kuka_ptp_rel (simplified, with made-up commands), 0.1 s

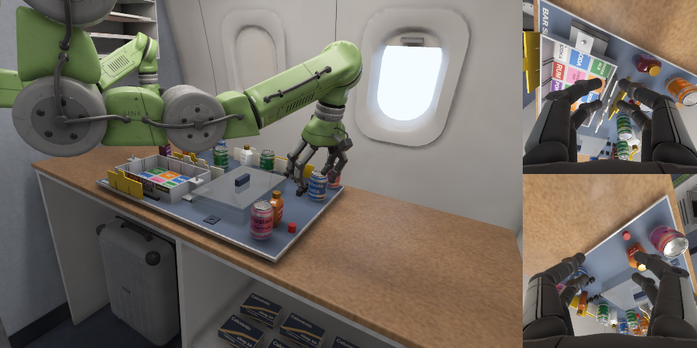R joints 31 -10 83 40 132 146 -51, 482 -390 165, 10 14 -98, -82 57 0, 69, tips 18 -43 146, 18 43 147, -18 43 147, -18 -43 147. L joints 2 -13 81 49 121 153 -43, 513 194 166, 4 -8 -100, 93 37 0, 22, tips 18 19 145, 18 -19 145, -18 -19 145, -18 19 145. Torso joints 741. Base. Camera -151 -629 435, 79 48 -38, 54 -84 5

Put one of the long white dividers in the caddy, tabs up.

R: GRIP(69.8)
L: PTP_REL {A1 -3.57, A2 2.72, A3 -1.47, A4 -1.65, A5 -0.81, A6 -0.32, A7 0.97}
L: GRIP(10.2)
L: SET_thumb({thumb_x 0.0, thumb_y -10.0, thumb_z -4.5})
L: SET_index({index_x 0.0, index_y 15.1, index_z -6.1})
L: SET_middle({middle_x 0.0, middle_y 15.1, middle_z -6.1})
L: SET_ring({ring_x 0.0, ring_y -15.2, ring_z -6.1})
